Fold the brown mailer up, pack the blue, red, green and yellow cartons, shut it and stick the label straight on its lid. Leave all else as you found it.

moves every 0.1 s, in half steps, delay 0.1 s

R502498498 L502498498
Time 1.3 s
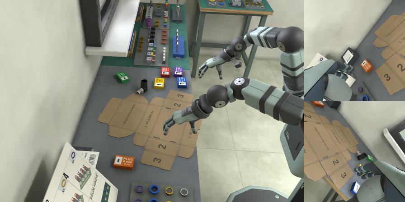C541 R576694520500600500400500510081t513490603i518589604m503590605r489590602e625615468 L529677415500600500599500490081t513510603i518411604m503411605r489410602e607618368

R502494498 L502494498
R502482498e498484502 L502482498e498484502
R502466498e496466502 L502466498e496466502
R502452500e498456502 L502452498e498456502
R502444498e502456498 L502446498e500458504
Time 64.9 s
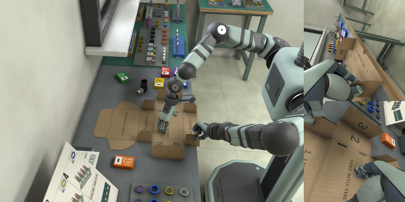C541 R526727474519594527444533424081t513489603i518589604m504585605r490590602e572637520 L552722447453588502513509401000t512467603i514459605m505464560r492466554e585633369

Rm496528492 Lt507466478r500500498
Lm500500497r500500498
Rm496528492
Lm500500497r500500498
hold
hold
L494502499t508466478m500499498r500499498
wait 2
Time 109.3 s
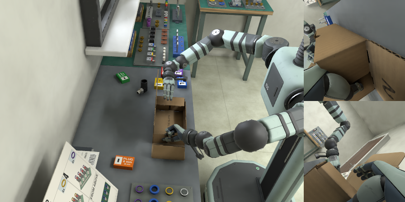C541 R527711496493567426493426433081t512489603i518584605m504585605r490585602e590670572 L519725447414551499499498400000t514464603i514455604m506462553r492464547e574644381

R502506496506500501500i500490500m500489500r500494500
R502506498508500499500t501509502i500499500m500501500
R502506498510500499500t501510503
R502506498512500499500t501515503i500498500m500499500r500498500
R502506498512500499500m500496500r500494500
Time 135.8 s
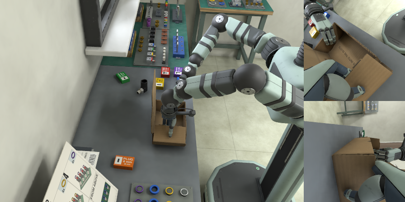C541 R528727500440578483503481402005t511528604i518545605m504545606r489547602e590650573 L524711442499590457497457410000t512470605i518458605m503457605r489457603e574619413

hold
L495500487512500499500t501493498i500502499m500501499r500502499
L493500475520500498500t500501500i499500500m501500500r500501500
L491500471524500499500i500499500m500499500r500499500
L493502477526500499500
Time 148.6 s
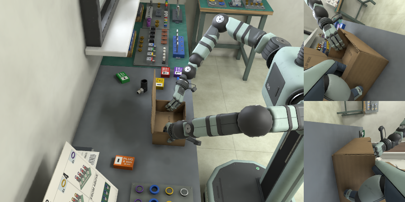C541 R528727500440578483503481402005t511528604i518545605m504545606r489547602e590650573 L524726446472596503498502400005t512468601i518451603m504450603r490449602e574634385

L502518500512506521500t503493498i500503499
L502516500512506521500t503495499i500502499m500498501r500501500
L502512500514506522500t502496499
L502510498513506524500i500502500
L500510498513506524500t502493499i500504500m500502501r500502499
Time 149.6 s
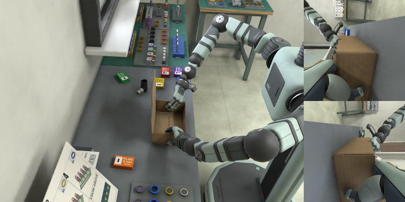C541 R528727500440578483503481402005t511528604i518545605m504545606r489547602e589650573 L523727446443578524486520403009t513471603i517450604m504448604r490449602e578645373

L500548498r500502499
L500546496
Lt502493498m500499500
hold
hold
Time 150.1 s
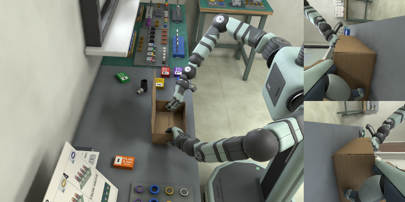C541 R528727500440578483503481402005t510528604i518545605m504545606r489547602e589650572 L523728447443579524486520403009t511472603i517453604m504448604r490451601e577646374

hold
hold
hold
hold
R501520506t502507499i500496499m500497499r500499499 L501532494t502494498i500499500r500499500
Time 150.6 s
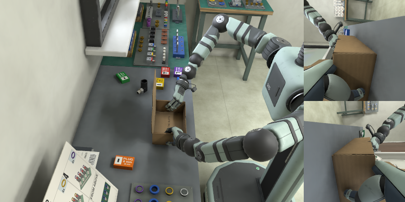C541 R528727500440578483503481402005t510528604i518545605m504545606r489547602e589650572 L523728447444579524486520403010t511472603i517453604m504447604r490451601e577646374

R501514506t500501500i500499500m500499500r500499500 L501524494t502498500i500496501m500498501r500496501
R499508506t500499500i500500499m500501500r500501500 L498514496499504506500t502504501i500492501m500496501r500493501
R499502506i500500499 L498504496t501507501i500491501m500495501r500492501
R501496506t500499499i500501499m500501499r500501500 L499496494t501507501i500493501
R501492506t500498500r500501500 L501490494
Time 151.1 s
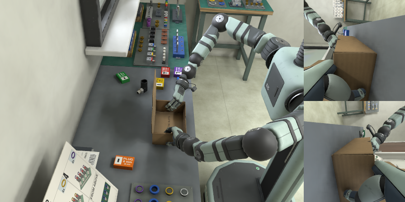C541 R528727500440579483503481402008t510526604i518547605m504547607r489548603e590649573 L523728447444579524485519403017t513475604i517446605m504444605r490445602e578645374

R502492504t500496500i500503500m500504499r500504499 L502490496502502504500t500502500
Rt501492501i500511500m500510499r501509499
Ri499511500m500510499 L502498500
Rt502496500i499508500
Rt501499500
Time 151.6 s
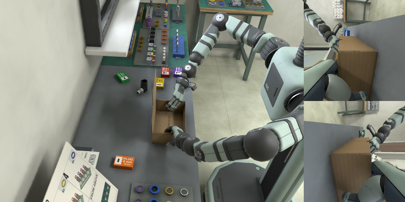C541 R528726501439578484503482402022t511520604i518555605m504555605r489556602e591648574 L523726446443578525484519403024t513479604i517442605m504442605r490442602e579644373

Rt501501500
Rt501502500
R502502500 L504498498
hold
hold
R502500500
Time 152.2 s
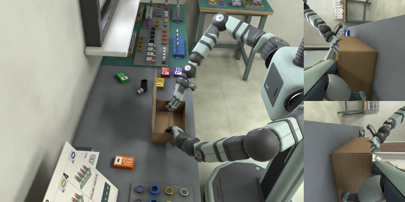C541 R528726501439578484503481402025t513521604i517558605m504558605r490558602e591649574 L523726446442578525484519403024t513479604i517442605m504442605r490442602e579644373

hold
R510480499505504494500 L508482501494496495500
R520446498510512483500 L520450500488490484500e516448500
R530420499515518474500 L528426499482484478500e526422503
R536414502516522470500 L531418495481482474500e529416511
R534428516509530473500 L524428481483480470500e529426511
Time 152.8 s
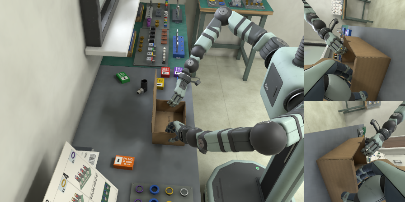C541 R531717501448585493494488401025t513521604i517558605m504558605r490558602e593638573 L526717445449585515492513401024t513479604i517442605m504442605r490442602e582634372

R532454538501540476500 L513446459488478464500e530448501
R530476556494546481500 L501464440495476459500e525474493
R529488562490548485500 L492474429499476458500e520492486
R527490563489550487500 L491480422501476458500
R527492563489548487500 L491484420501476460500
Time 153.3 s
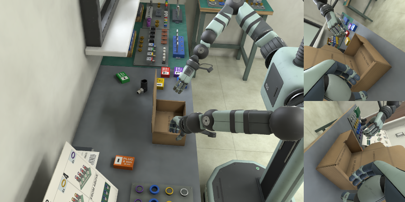C541 R540706512467594507457492410025t513521604i517558605m504558605r490558602e605629578 L530704433478598500515504401024t513479604i517442605m504442605r490442602e590622371

R527492565487548486500 L493488439502480468500
R527492565487548486500e551518532 L497492471
R529492566489550487500e547518528 L501498494
R529492566489550487500
R529492566489548487500 L502500500
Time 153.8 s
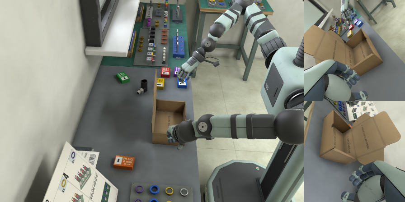C541 R548704529483598508421491439025t513521604i517558605m504558605r490558602e619632588 L529702421500600500528500404024t513479604i517442605m504442605r490442602e592622370

R527492565489548487500 L502500500500500500500
R527492565489550487500
R529492566489550487500
R522494551491538491500e527528513
R511496525496518496500
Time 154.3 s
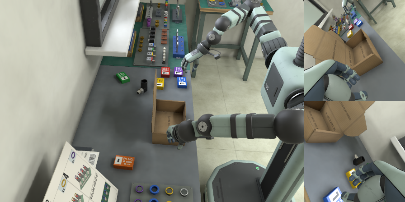C541 R555703546498600502402498481025t513521604i517558605m504558605r490558602e631638593 L529702421500600500528500404024t513479604i517442605m504442605r490442602e591622370

hold
hold
hold
hold
R504498498
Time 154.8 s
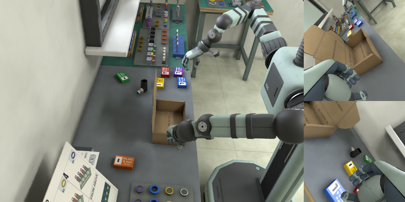C541 R556702549500600500401500489025t513521604i517558605m504558605r490558602e632640593 L529702421500600500528500404024t513479604i517442605m504442605r490442602e591622370

R504496498
hold
hold
hold
B502500505
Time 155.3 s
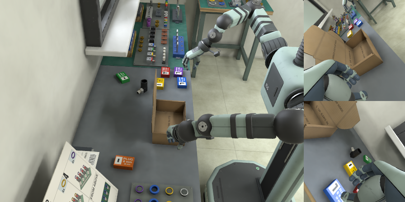C541 R557702549500600501401500488025t513521604i517558605m504558605r490558602e633640593 L529702421500600500528500404024t513479604i517442605m504442605r490442602e591622370

B508501519
B515503537
R496500498 B520505551
B521505554
B518504546
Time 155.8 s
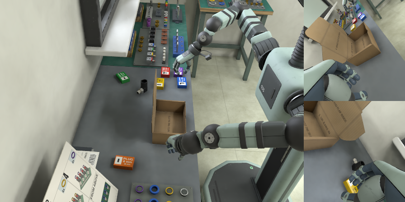C541 R541702536500600500403500477025t513521604i517558605m504558605r490558602e615640590 L528702405500600500539500408024t513479604i517442605m504442605r490442602e595622363

B512502529
hold
hold
hold
hold
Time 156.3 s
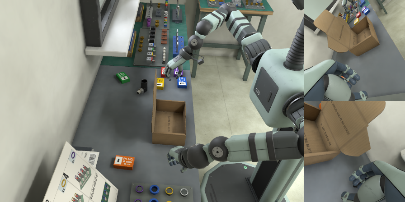C541 R533702527500600500405500470025t513521604i517558605m504558605r490558602e599640584 L530702396500600500546500411024t513479604i517442605m504442605r490442602e600622357

hold
hold
hold
hold
hold
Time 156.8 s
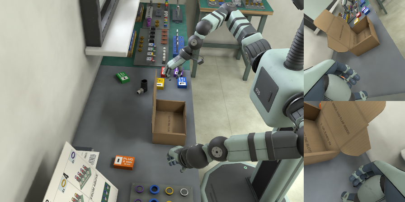C541 R532702527500600501405500470025t513521604i517558605m504558605r490558602e599640584 L529702396500600500546500411024t513479604i517442605m504442605r490442602e600622357

hold
R520508537500512500500t500496500i500504500m500504500r500504500e524558519
R540516575500522500500t500492500i500507500m500507500r500508500
R550522592500528500500t500489500i500510500m500510500r500511500e567630528
R550522592500528500500t500488500i500511500m500511500r500511500e571610512
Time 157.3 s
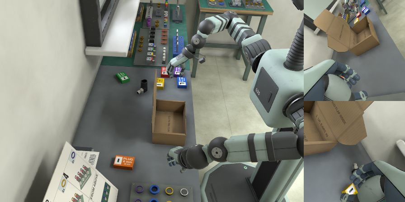C541 R537704537500600500402500480034t513516604i517563605m503563605r490563602e605652588 L529702396500600500546500411024t513479604i517442605m504442605r490442602e600622357

R548528588500526500500t500488500i500512500m500512500r500511500e578582501
R545534580500524500500t500488500i500511500m500511500r500511500e581556495
R532546556502518500500t500492500e565530493
R517556530502510500500e547510495
R507538511
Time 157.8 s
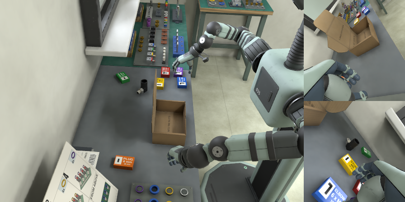C541 R548714556500600500400500500065t512501604i517578605m503578605r490579602e625673589 L529702396500600500546500411024t513479604i517442605m504442605r490442602e600622357

R502514502
R500500498
hold
hold
hold
R504518496t500501500r500499500
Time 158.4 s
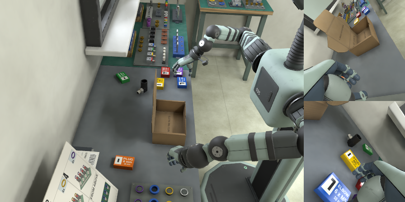C541 R548718557500600500400500501066t512500604i517578605m503579605r490579602e629674589 L529702396500600500546500411024t513479604i517442605m504442605r490442602e600622357

R507538495
R505544494
R502538498
R502536500
R504532498
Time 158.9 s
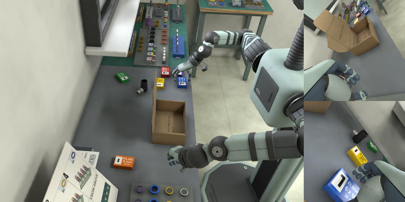C541 R548727556500600500400500501066t512500604i517578605m503579605r490578602e631676588 L529702396500600500546500411024t513479604i517442605m504442605r490442602e600622357

R502518498
R502506500
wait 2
Rt500503500i500498500m500498500r500498500
Rt500507500i500494500m500495500r500495500
Rm500495500r500495500
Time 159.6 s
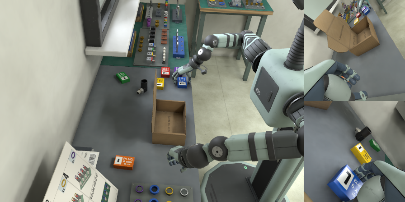C541 R549731556500600500400500501065t512501604i517578605m503578605r490578602e633678587 L529702396500600500546500411024t513479604i517442605m504442605r490442602e600622357

Rt500506500i500494500m500495500r500495500
Rt500506500i500495500m500495500r500495500
Rt500505500i500494500m500495500r500495500
Rt500505500i500495500m500495500r500495500
Rt500500501i501500500m500495500r500495500
